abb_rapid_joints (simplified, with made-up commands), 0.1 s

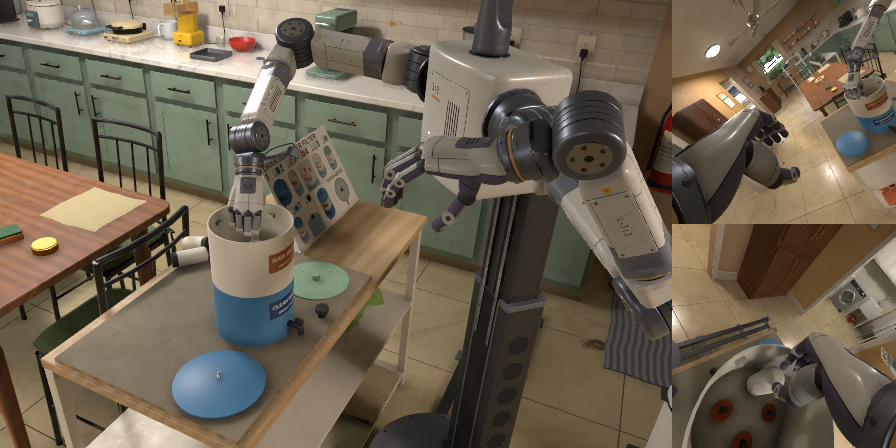R joints 98 43 -124 102 112 -27 -33, 511 -116 1099, 0 -1 -100, 28 96 -1, 12, tips 15 28 124, 15 66 126, 6 44 74, -10 40 66, -22 39 60. L joints -3 69 53 108 115 -88 -24, 394 428 1432, 30 -28 -91, -66 63 -41, 50, tips 15 -14 125, 21 -79 125, 4 -79 125, -13 -80 121, -27 -82 110. Torso joints 922. Base. Camera 707 1023 1776, -28 -83 -49, -95 31 3
T_ROB_R: MoveAbsJ [98.3,42.8,-124.0,102.1,112.0,-27.4,-32.8], v10, fine, tool0;
T_ROB_R: g_MoveTo 11.8;
T_ROB_R: Set_thumb [14.6,27.9,123.9];
T_ROB_R: Set_index [14.9,65.6,125.8];
T_ROB_R: Set_middle [6.5,43.7,74.2];
T_ROB_R: Set_ring [-9.8,40.1,65.8];
T_ROB_R: Set_little [-21.5,39.3,59.7];
T_ROB_L: MoveAbsJ [-2.8,69.4,52.7,108.2,114.8,-88.4,-24.1], v10, fine, tool0;
T_ROB_L: g_MoveTo 49.9;
T_ROB_L: Set_thumb [14.8,-14.3,124.7];
T_ROB_L: Set_index [21.3,-79.5,125.4];
T_ROB_L: Set_middle [3.6,-78.9,125.3];
T_ROB_L: Set_ring [-12.7,-80.0,121.4];
T_ROB_L: Set_little [-27.4,-81.7,109.6];
Set_torso [922.3];
Set_base [0.0,0.0,0.0];

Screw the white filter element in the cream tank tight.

T_ROB_R: MoveAbsJ [86.8,43.3,-107.3,94.2,118.5,-46.2,-58.2], v800, fine, tool0;
T_ROB_R: g_MoveTo 11.4;
T_ROB_R: Set_thumb [14.8,27.8,123.9];
T_ROB_R: Set_index [14.7,65.4,125.8];
T_ROB_R: Set_middle [6.4,43.9,74.3];
T_ROB_R: Set_ring [-9.9,40.0,65.7];
T_ROB_R: Set_little [-21.3,39.4,59.7];
T_ROB_L: MoveAbsJ [-2.6,69.6,52.4,108.0,114.8,-88.3,-24.0], v20, fine, tool0;
T_ROB_L: g_MoveTo 49.8;
T_ROB_L: Set_thumb [14.7,-14.4,124.7];
T_ROB_L: Set_index [21.3,-79.4,125.4];
T_ROB_L: Set_middle [3.7,-78.6,125.3];
T_ROB_L: Set_ring [-12.6,-80.0,121.6];
T_ROB_L: Set_little [-27.5,-81.8,109.5];
Set_torso [921.3];
Set_base [-0.1,-0.1,0.0];
